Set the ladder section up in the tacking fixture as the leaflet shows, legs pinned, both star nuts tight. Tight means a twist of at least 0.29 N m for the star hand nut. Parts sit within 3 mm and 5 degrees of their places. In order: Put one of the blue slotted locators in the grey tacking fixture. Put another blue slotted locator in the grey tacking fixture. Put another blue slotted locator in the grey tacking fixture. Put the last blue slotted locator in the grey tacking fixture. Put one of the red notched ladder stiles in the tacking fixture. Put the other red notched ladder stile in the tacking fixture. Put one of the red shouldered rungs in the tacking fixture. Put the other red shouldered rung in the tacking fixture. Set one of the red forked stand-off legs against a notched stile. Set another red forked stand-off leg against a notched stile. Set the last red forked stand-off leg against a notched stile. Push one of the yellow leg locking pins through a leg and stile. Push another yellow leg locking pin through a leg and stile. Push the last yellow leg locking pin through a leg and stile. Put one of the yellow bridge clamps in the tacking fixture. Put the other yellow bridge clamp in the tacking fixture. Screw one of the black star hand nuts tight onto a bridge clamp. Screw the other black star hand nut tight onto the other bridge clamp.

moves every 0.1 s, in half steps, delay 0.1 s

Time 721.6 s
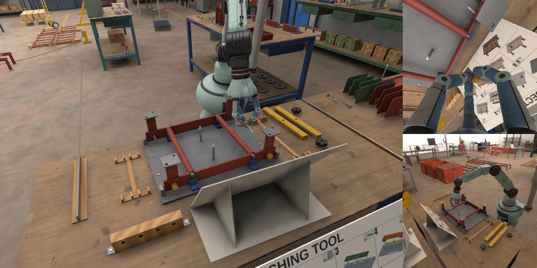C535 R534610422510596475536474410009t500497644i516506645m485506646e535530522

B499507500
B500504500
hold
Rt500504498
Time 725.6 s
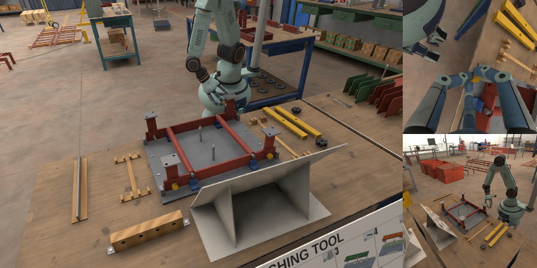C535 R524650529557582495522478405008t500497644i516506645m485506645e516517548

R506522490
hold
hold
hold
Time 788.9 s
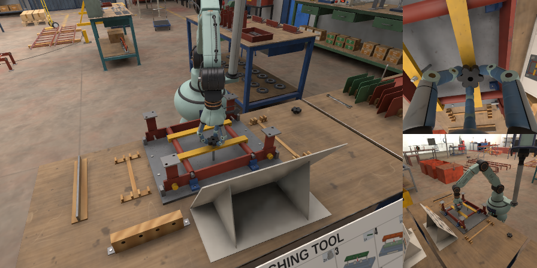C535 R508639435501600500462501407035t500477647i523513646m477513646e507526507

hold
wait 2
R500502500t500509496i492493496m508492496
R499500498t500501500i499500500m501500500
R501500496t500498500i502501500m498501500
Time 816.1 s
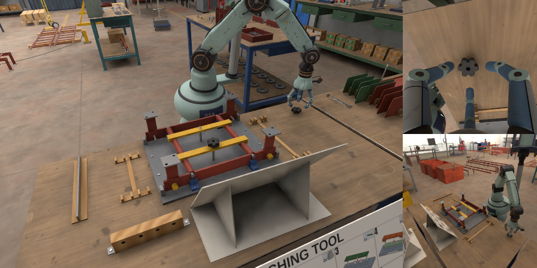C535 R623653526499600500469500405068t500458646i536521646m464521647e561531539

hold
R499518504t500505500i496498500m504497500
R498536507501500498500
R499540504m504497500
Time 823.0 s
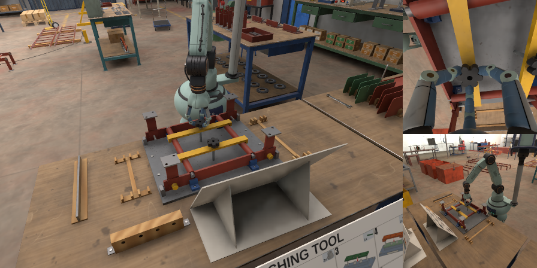C535 R494639468500600501467501406034t500475646i521513645m478512646e504513527

R500502500500532500500
R500502500500538500500
R500502500500538500500
R500502500500538500500
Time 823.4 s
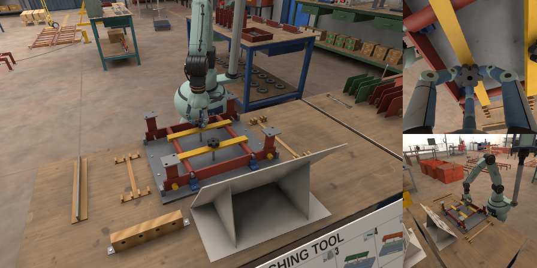C535 R494639468500600501447501415034t500475646i522513645m478512646e504514527

R500502500500538500500
R500502500500540500500
R500502500500540500500
R500502500500538500500
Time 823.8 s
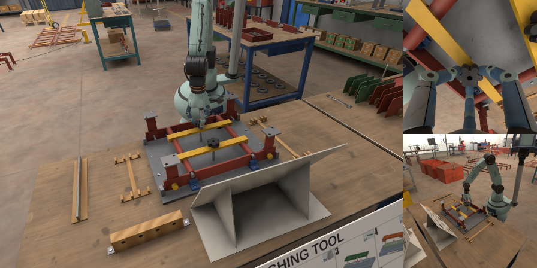C535 R494639468501600501424502434034t500475646i522513645m478512646e503514527

R500502500500538500500
R500502500500532500500
R500502500500522500500
R500502500500512500500
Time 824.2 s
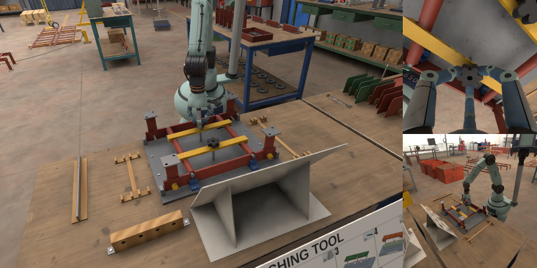C535 R494639468501600501411502455034t500475646i522513645m478512646e503514527

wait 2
Rt500512495i487493495m515490493
R499502498t500504498i496497498m505496498
R497502497t500499500i501500500m499500500
R497504495498500501500t500497500i503502500m497502500
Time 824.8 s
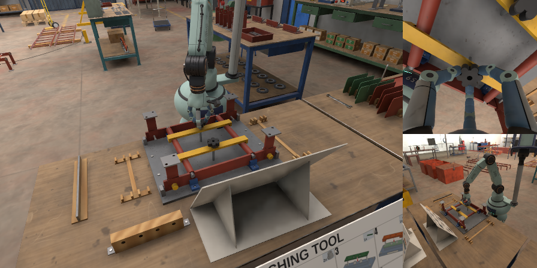C535 R494639467501600501409502458036t500474646i522512646m477512646e503514527

R497504490498498501500t500496500i504503500m496503500
R497502482500496500500t500485500i515510501m486510500
R495500474500494500500t500484500i512507501m485511500
R492500469498494501500t500486499m486510499
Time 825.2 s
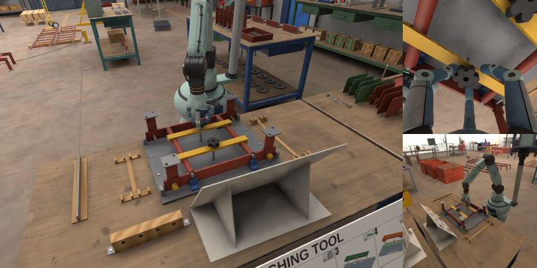C535 R494639465501600501410502457056t500463647i530517646m469517647e503514526

R485500469498492501500t500494499m496503499
R479500468499490502500t500501500m501499500
R472500472499490502500t500505500m504498500
R464500481500490500500t500507500
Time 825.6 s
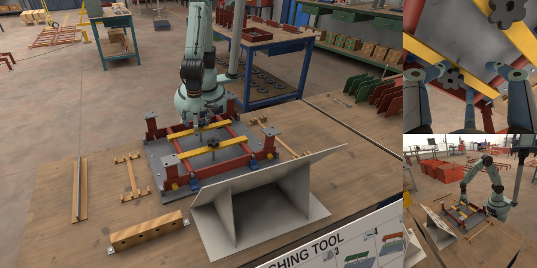C535 R490639458500600500413500451073t500453646i536521647m462522646e502516521

R461500494500490500500t500507500
R458502507500488500500t500510500
R464502522500486500500t500510500
R475502531500486500500
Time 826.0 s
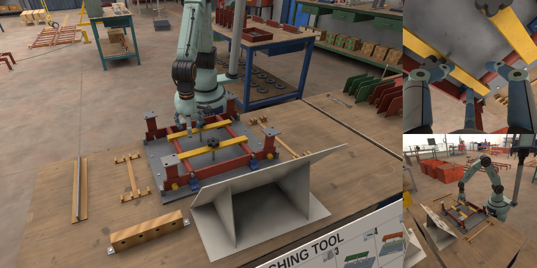C535 R482639456501600500416501445066t500462646i536521647m464522646e499518519

R492500533501486502500t500500501
R502500531501488502500t500497500
R512502530500488500500t500494500
R520502530500488500500t500491501
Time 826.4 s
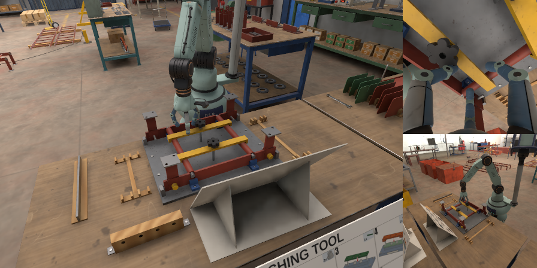C535 R481639463501600500422500437062t500467645i536521647m464522646e499515523

R530502521500490500500t500489501
R538502511500490500500t500487502
R545500496500490500500t500486502
R543500484500492500500t500491501
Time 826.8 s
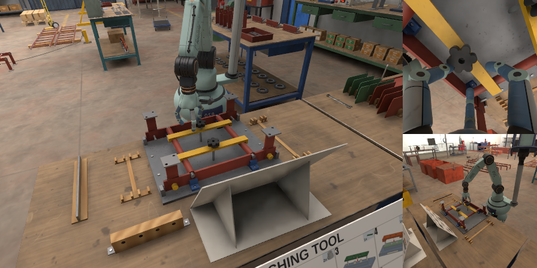C535 R486639467501600500428500431068t500458647i536521647m464522646e501514526

R533500477500492500500
R524500473500492500500t500499500
R514500467500490500500t500503500
R505502464500490500500t500506499
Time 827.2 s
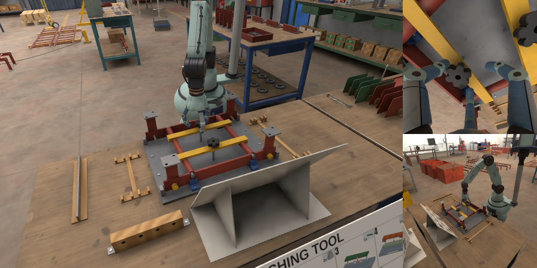C535 R493639461500600500433500426074t500449647i536521647m464522646e503515523

R495502464500490500500t500507499
R485500469499490498500t500507499
R475500478499490498500t500509499
R467500486500490500500t500511499
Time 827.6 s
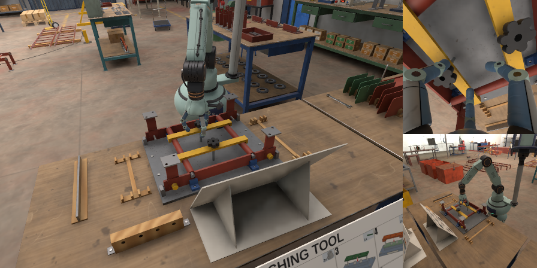C535 R492639454501600500438501421073t500450647i536521647m464522646e502518518

R461500500501488502500t500513499
R462500512500486500500
R473502522498486501500
R482502525498486501500t500499501
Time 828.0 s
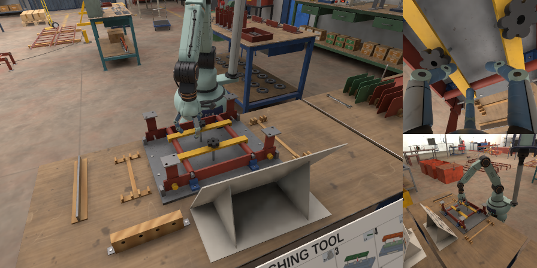C535 R485639454501600500444501417064t500464646i536521647m464522646e500519517

R492502531500488500500t500496501
R499502535501490502500t500494501
R511502534501488502500t500491501
R522500529500488500500t500490502
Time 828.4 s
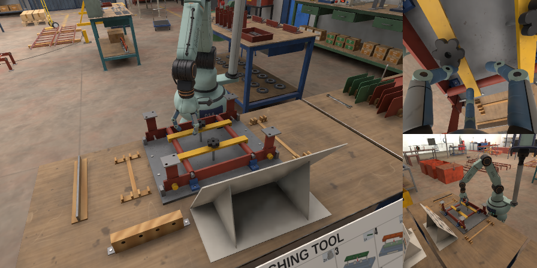C535 R483639460500600500451500413062t500467645i536521647m464522646e499517521

R535500522502490499500t500487502
R545500513502492499500t500485502
R549502499500492500500t500489501
R541502489500492500500
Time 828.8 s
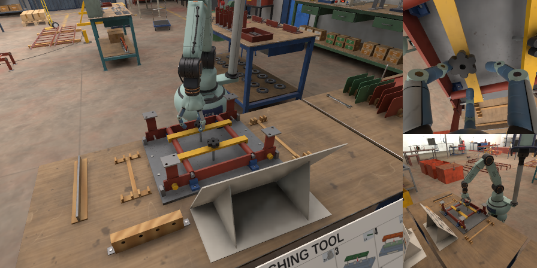C535 R490639464500600500460500409070t500454647i536521647m464522646e502515524

R530502482500492500500t500499500
R524500475499492498500t500503500
R517500469499490498500t500506500
R505500465500490500500t500508499
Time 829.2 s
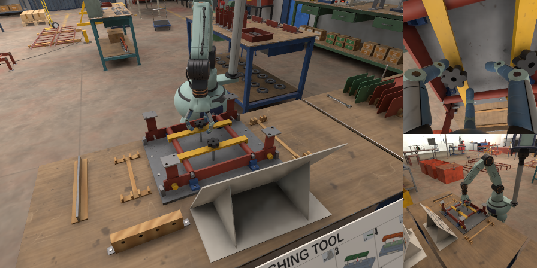C535 R497640459501600500466500406073t500450647i536521647m464522646e504516522

R493500467500490500500t500507499
R485500469500490500500t500509499
R475500476500490500500t500511499
R463500485498486501500t500513499
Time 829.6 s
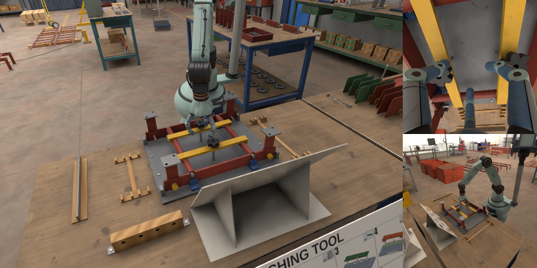C535 R496640452501600501473501404069t500457647i536521647m464522646e503519516

R459502501498486501500t500507499
R466502511500488500500
R476500519500488500500t500498500
R482500525500488500500t500496501
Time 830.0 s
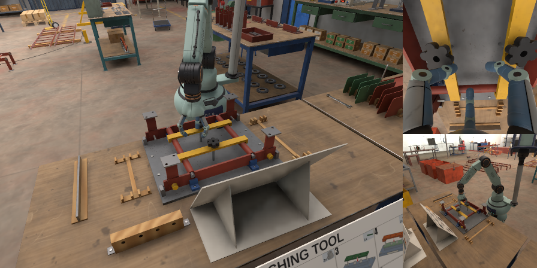C535 R489640452501600500480500402063t500466645i536521647m464522646e501519516

R490502532500488500500t500494501
R502502537500488500500t500492502
R514502536501490502500t500490502
R526502535501490502500t500487502
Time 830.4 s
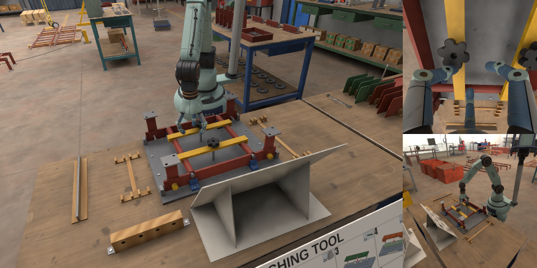C535 R487640458501600500490500401061t500468645i536521647m464522646e500517520

R539502529502492499500t500484502
R548502516500494500500t500488501
R542500501500492500500t500494501
R535500493499492498500t500499500
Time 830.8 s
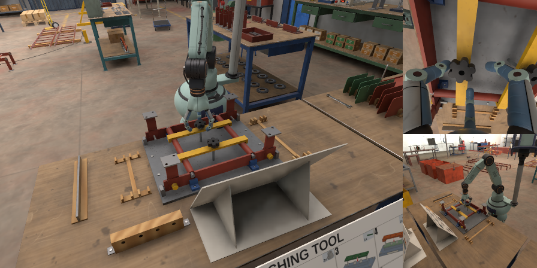C535 R495640463500600500497500400073t500451647i536521647m464522646e503515523

R527500487499492498500t500503500
R521500484500494500500t500506500
R513500486500496500500t500507500
R504500491t500507499
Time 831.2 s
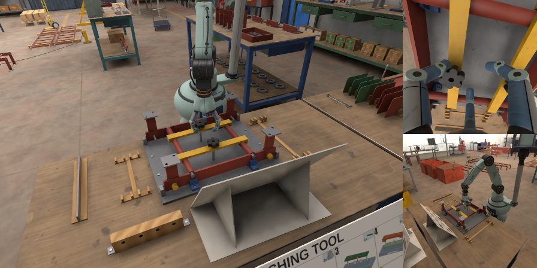C535 R500640460500600500503500400072t500452647i536521647m464522646e505516522

Rt500506499
Rt500507499
R499500498500498500500t500507499
Rt500508499
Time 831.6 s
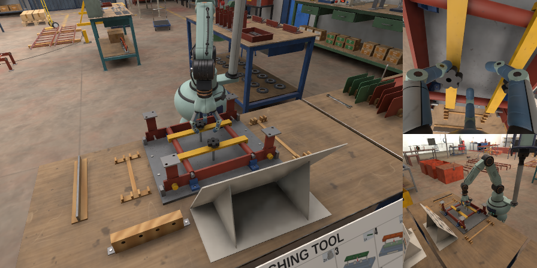C535 R500640460500600500503500400070t500454647i536521647m464522646e505516521

Rt500508499
Rt500508499
Rt500508499
Rt500508499
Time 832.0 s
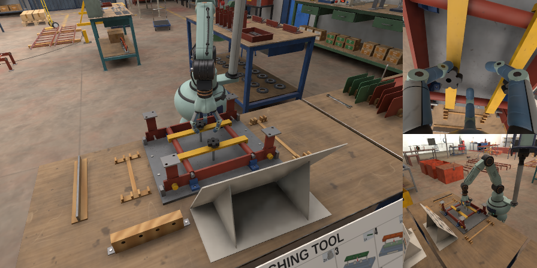C535 R501640460500600500504500400069t500456647i536521647m464522646e505516521

hold
Rt500508499
hold
hold
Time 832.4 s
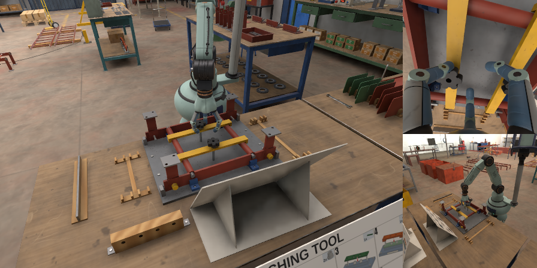C535 R501640460500600500503500400068t500458647i536521647m464522646e505516521

R495498495
R496498491500496500500
R498498486t500507498
R499498480498494501500
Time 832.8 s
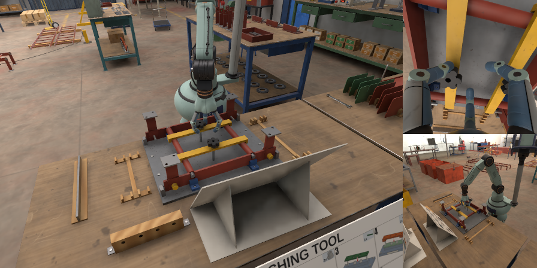C535 R501640459501600501504501400068t500457647i536521647m464522646e505516521

R497498472498490501500
R491498467500488500500
R482500470500486500500
R475500478500488500500
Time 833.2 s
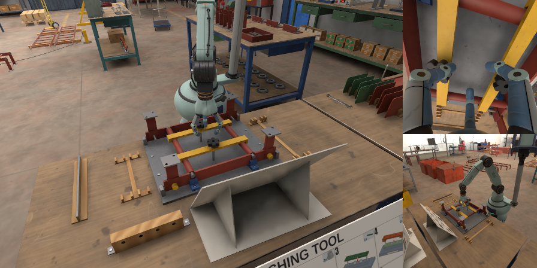C535 R501640454501600500510500400064t500463645i536521647m464522646e505518518

R474500486500488500500t500500501
R472500495498488501500t500497501
R469502508500490500500t500495501
R474502519500490500500t500493501
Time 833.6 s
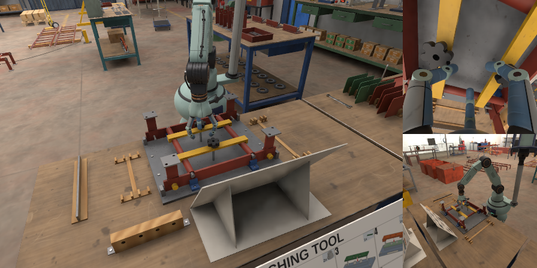C535 R495640451501600500518500402062t500467645i536521647m464522646e503519516

R481502528500488500500t500491501
R490502534500490500500t500489502
R502502537500490500500t500489502
R512502538500490500500t500490502
